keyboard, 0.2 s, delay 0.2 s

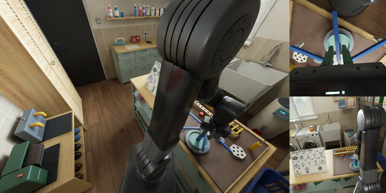R 331 525 255, 0 100 0, -85 0 53, 21. Base. Camera 712, 0 68 74, 100 0 0

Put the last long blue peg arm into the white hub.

> d5 r25 w15 q4
